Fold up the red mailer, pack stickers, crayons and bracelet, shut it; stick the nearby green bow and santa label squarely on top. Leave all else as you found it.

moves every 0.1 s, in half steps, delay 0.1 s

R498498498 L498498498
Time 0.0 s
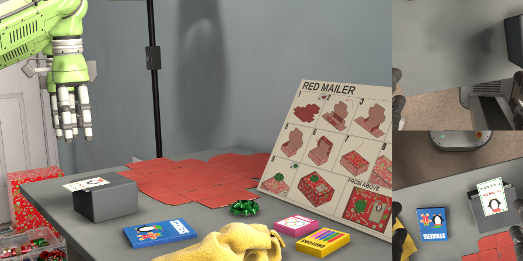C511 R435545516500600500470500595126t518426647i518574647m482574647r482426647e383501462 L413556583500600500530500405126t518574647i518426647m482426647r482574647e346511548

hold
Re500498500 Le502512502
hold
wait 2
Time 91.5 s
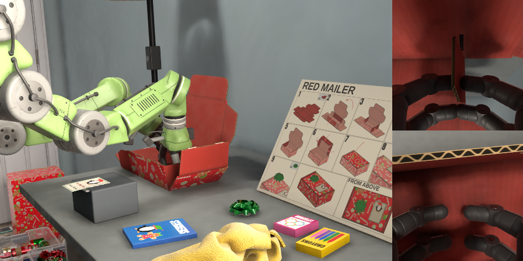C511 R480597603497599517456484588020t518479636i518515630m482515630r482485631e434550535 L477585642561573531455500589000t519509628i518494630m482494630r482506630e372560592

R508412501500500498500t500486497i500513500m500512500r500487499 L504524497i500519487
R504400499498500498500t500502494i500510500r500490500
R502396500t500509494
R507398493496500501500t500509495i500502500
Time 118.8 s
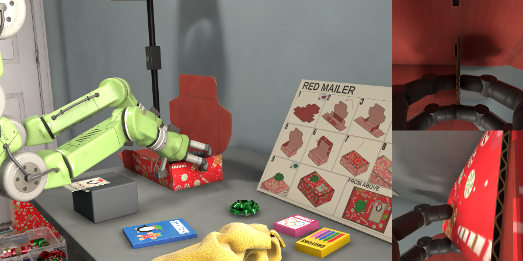C511 R498586592567554551431521569008t520488630i518512628m482498626r482487626e407564503 L476586642559574533451500587000t519507630i518494632m482495630r482504629e372560592

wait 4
R500522500t498518486i500480485m500480484r500521488
R500528500t498517488i500481487m500482486r500520490
R498534498t499516488i500483487m500483487r500518490
R498540498i500484489m500484488r500517491
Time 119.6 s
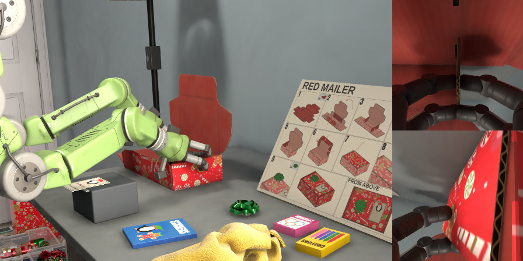C511 R498586592567554551431521569009t518487631i518512628m482498626r482487626e407564503 L476586642559574533451500587000t519507630i518494632m482495630r482504629e372560592

R498546498t501516489r500517492
R495552497i500485490m500485489r500516492
R495556497
R495560495i500486491m500486490r500516493
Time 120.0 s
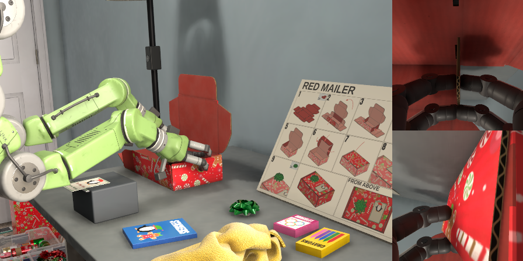C511 R498586592568552551431521569008t519487631i518511627m482498626r482487626e406564503 L476586642559574533451500587000t519507630i518494632m482495630r482504629e372560592

hold
hold
hold
hold
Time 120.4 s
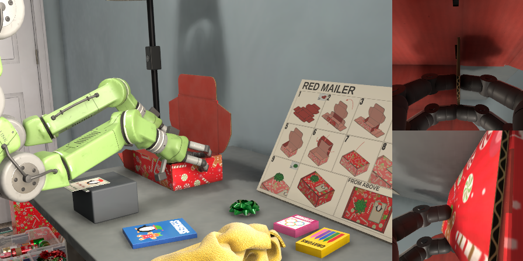C511 R498586592568552551431522569008t519487631i518511627m482498626r482487626e406564503 L476586642559574533451500587000t519507630i518494632m482495630r482504629e372560592

hold
Rt499515490i500487492r500515493
Rt499513492i500490494m500489493r500512496
R495558495t499511493i500493496m500491495r500510497
Rt500510494i500494497m500493496r500508498
Rt500509494i500496497m500494497r500507499
R497558494t500509495i500497498m500495498r500506500
Rt500508496i500498499m500496499
R495558495r500505501
Rm500497500
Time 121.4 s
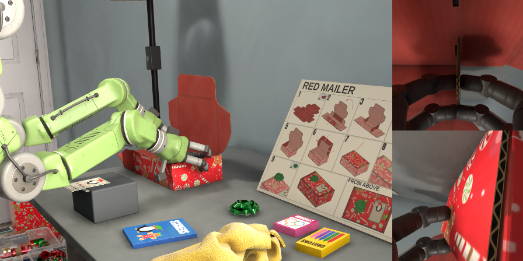C511 R498587592568552551431522569009t519486630i518511627m482497625r482486625e406564503 L476586642559574533451500587000t519507630i518494632m482495630r482505629e372560592

Ri500499500r500504501
R497554494t500504498m500498500r500503501 L502512500t500495496i500510493m500509495r500491495
R497544496497500507500t499500500i500499500m500499500r500501500 L502510500t499500500i500501500m500501500r500499500
R499536496499500504500t500499500i500501500m500501500r500500501 L504508501t500501500i500499500m500499500r500501500
R502526498500500502500t500498500i500502500m500502501r500499501 L504506501t500502500i500498500m500499500r500501500
R502516498500500500500t500498500i500503500m500503501r500498501 L502504502i500498499m500499499r500502500
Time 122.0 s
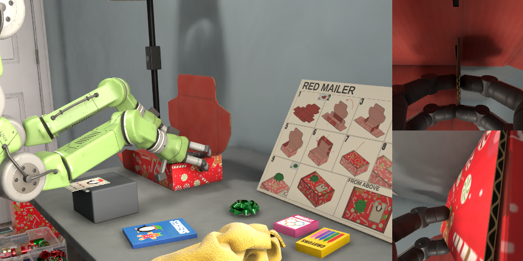C511 R498587593568552552431522569010t518485631i518511627m482497624r482485624e406564503 L476586642558574533451500587000t518509630i518493632m482493631r482505629e372560592

R502506498502500500500t500497500i500504500m500504502r500497502 L502500500t500503500i500497499m500499499r500503501
R504496497502502500500t500494500i500510502m500514504r500489505 L502498500t500509501i500491499m500493500r500512502
R504484497502504502500i500512503m500519504r500485507 L502496500t500514500i500486499m500487500r500520502
R502468500500510514500t500497500i500508503m500517504r500484507 L498490498498500502500t500516501i500483500m500483501r500527501
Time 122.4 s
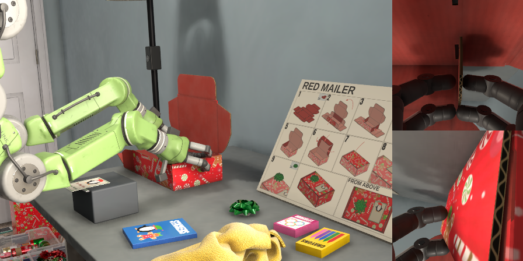C511 R499587593568551552431521569019t518481631i518516627m482503626r482483625e406564502 L476586642558575532451500587008t519513631i518489631m482490630r482508629e372560592

R500454500498520533500i500501502r500495503 L491480495496500503500i500488500r500518501
R496456501489516541500t500510500i500496501m500497501r500504500 L489472494494502503500t500504501m500492500r500506500
R492466501482498538500t500509500m500496501r500506499 L489468494493502505500r500498500
R489480504475478531500t500506500i500495500m500495500r500506499 L489468496491502506500t500499499
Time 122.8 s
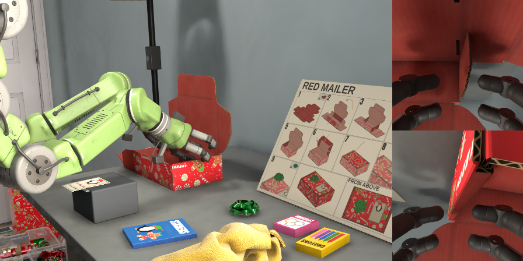C511 R499579592563564544435511576026t518481631i518522631m482518630r482471631e412561509 L475583642557577531451501587039t519529632i518473631m482474631r482531631e373559593

R485488507472464525500i500495500m500495500r500505500 L489466496491500506500
R481494509470456524500i500495500m500495500r500505500 L484470493489502506500
R481496509470452524500t500501500i500495500m500495500r500505500 L476476490483504509500r500499500
R482496511470452524500t500502500i500495500m500495500r500505500 L466486492478506512500
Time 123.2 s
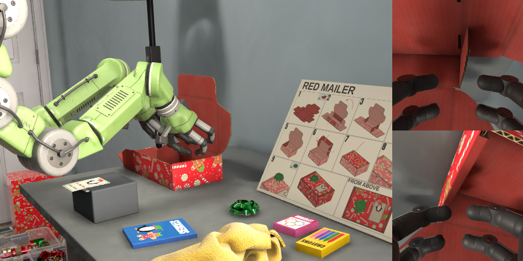C511 R496577594543580541422510561015t518487631i518517631m482512630r482477630e421555517 L473577641554580526452504588039t519528631i518472631m482472630r482529631e375556594

R482496511469452522500t500503500i500495500m500495500r500505500 L460494491472508513500
R482498511469452522500t500503500i500495500m500495500r500505500 L456500489468508514500
R482500511469452522500t500503500i500495500r500505500 L451502488466508514500
R482500513471452521500t500504500i500495500r500505500 L451502488466510516500
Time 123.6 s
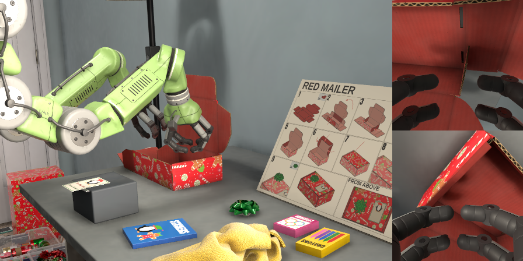C511 R491577596513594531403506525005t518489631i518510631m482506631r482484630e431546526 L465574638548588507455517588039t519528631i518472631m482472630r482528631e376553598

R484502513475454519500t500504500i500495500r500505500 L451502488466510516500
R487510508484452511500t500504500r500505500 L451502486466510514500
R491516506496446503500r500505500 L451504484466508514500
R493522505508444499500t500503499r500505500 L450504478470506513500
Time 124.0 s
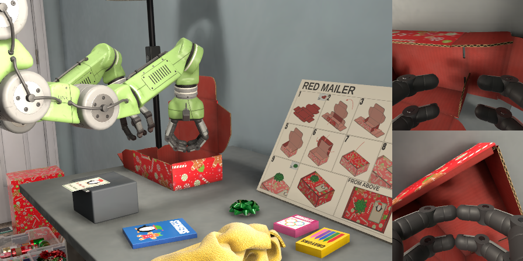C511 R488578598494599515401495491000t518493631i518506631m482504631r482490631e439536536 L455575635538591483459534585039t519528631i518472631m482472630r482528631e375548601

R495526505513444496500r500505500 L446502471473504511500
R496534503511454496500t500503498i500495497m500496498r500503498 L443504465475504510500
R498546500508472497500r500503497 L443504465475502510500
R500556498i500494497 L454510469479502508500
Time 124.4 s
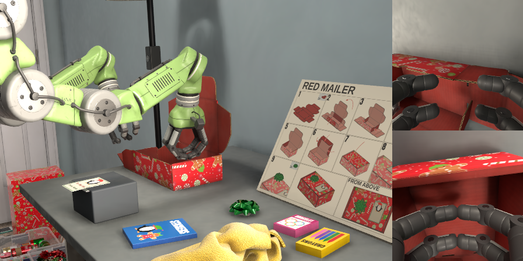C511 R486583600490598517410498456000t518494632i518507632m482505631r482492632e440540536 L445575630532589466458545579039t519528631i518472631m482472630r482528631e371543601

R500562498t500503498 L468522479485502507500
R498556498500500500500i500495497 L484532489491502506500
R498546498t500502498i500496497r500503498 L495534495
R495532497m500497498 L500534498
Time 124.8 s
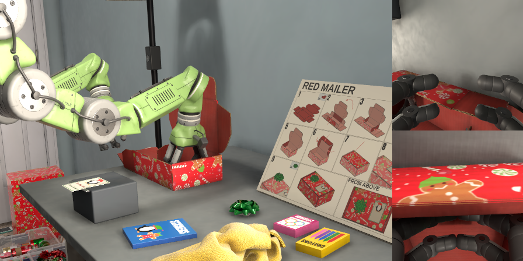C511 R486596600488598518414499449000t518494631i518506631m482504631r482492631e439544535 L437579625526585454457553573039t519528631i518472631m482472630r482528631e368542599

R495524495 L500534500
R493526493t500504498i500493497m500494496r500506496 L500526500
Rt500506498i500490496m500491494r500509495 L502514500
R495524493500500502500t500506498
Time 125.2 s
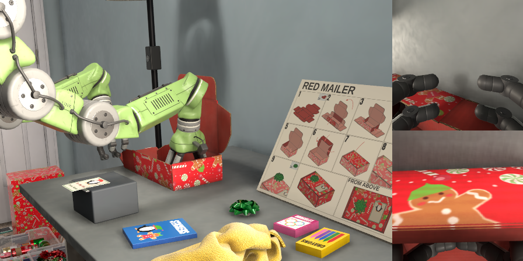C511 R486599600490598518414500449000t518494629i518506628m482504630r482492630e439545535 L436586625526585454457553573039t519528631i518472631m482472630r482528631e368546599

R495522493r500509495
Rt500507499i500490497m500491495
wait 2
Rt500506498 L504498499
hold
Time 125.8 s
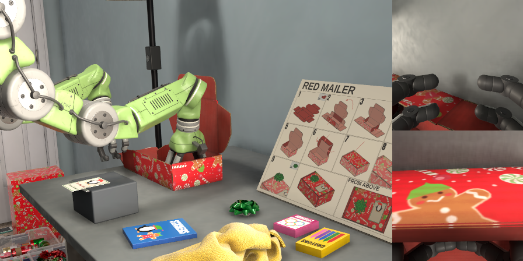C511 R486599600490598518414501449000t518495629i518506628m482504630r482492630e439546535 L437586625526585454457553573039t519528631i518472631m482472630r482528631e368546599

hold
hold
L513498506
L526498512
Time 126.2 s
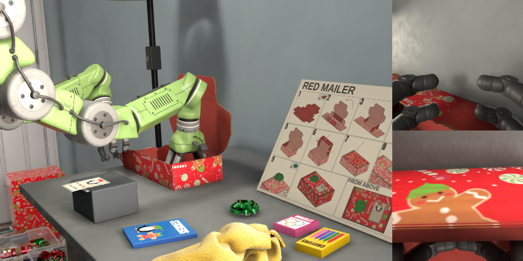C511 R486599600490598518414501449000t518495629i518506628m482504630r482492630e439546535 L437586625526585454457553573039t519528631i518472631m482472630r482528631e368546599

L531500517500498500500
L531502517
L535498514
L541498511
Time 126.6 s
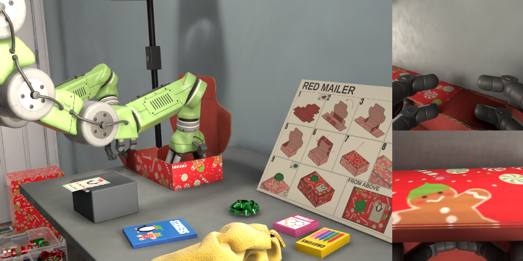C511 R486599600491598518414501449000t518495628i518505628m482504630r482492630e439546535 L443586628526585454456553572039t519528631i518472631m482472630r482528631e373545603

Ri500490497 L544498507
L545498502
L544498496m500497502
L543498492m500496503
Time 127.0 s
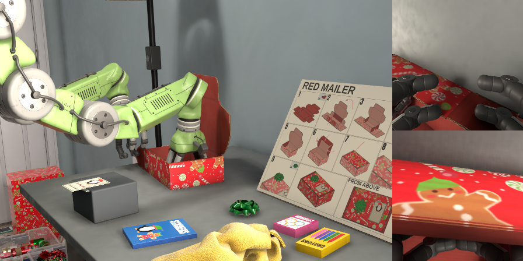C511 R487599600491598518414501449000t518494629i518505628m482504630r482492630e439546535 L451586630526585454456553572039t519528631i518472631m482475629r482528631e379544607

L542500487m500495503
L540500483m500494503
L537500481
L535502478m500493504
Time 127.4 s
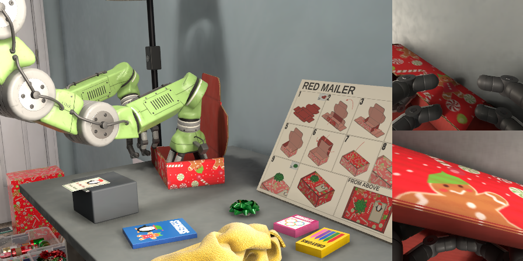C511 R487599600491598518414501448000t518494629i518504628m482504630r482492630e439546535 L459586628526585454456553572039t519528631i518472631m482475629r482528631e384543609

L532502474m500491504
L527502469m500489505
L518504464m500488506
L506504464m500494503
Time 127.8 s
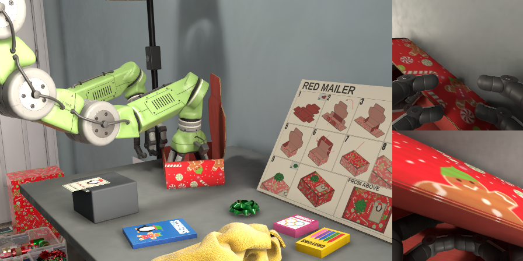C511 R487599600490598518414500449000t518494628i518505628m482502630r482491631e439545535 L465586624527585454456553572039t519528631i518472631m482473630r482528631e386543608

L495500468m500501500
L491498473m500505498
L493500483
L497498496m500504498
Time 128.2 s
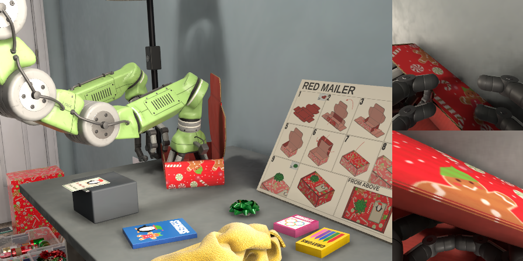C511 R487599600490598518414501449000t518494629i518504628m482502630r482491631e439546535 L465586618526585454456553573039t519528631i518472631m482468633r482528631e385544605

L503490516m500503498
L506480535
L503470550
L494466556m500500501
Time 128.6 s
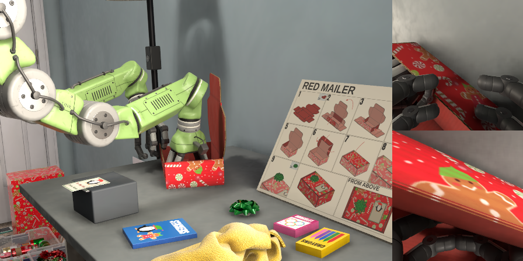C511 R487599600490598518414501449000t518494629i518504628m482502630r482492630e439546535 L466584620526585454456553573039t519528631i518472631m482473630r482528631e386543606

L483472564504500501500
L474482572509500505500
L465494581512500508500
L460504586514500510500
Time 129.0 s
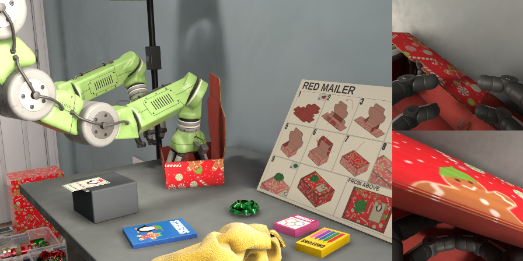C511 R487599600490598518414501449000t518494629i518504628m482502630r482492630e439546534 L462579634525586456455551574039t519528631i518472631m482473631r482528631e388538613

L458514586516500509500
L460520586518500511500
L462530584520500513500
L467534577520500511500
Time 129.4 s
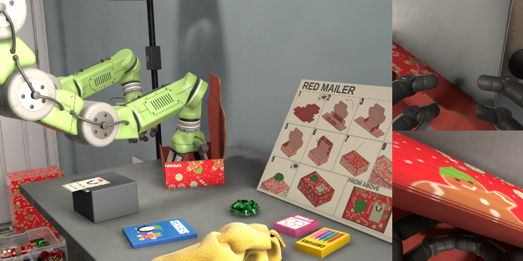C511 R487599600491598518414501449000t518494629i518504628m482502630r482492630e439546534 L454581652519592465452540578039t519528631i518472631m482473631r482528631e388535619

L480524546516500507500
hold
L500502500
hold
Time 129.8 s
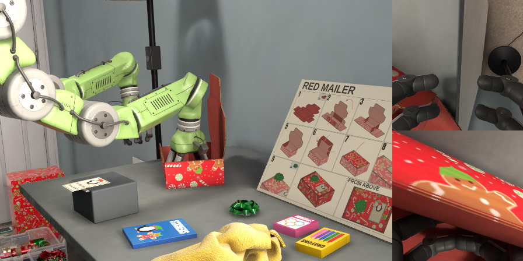C511 R487599600491598518414501449000t518494629i518505628m482502630r482492630e439546534 L449586663514595474451530582039t519528631i518472631m482473631r482528631e389537623

L502494498500500500500
L507462493498502500500
L514434485498506498500
R491520497 L533442466493516497500
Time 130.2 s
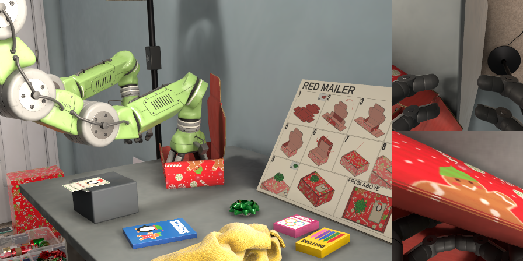C511 R487599600491598518414501449000t518494628i518505628m482502630r482492630e439546534 L450583662514596474451530582039t519528631i518472631m482473631r482528631e389535623

R491518497 L550470447487526496500
L562488438483532495500
R491516497e497504496 L566492438483532495500e552480505
L566492436483532495500
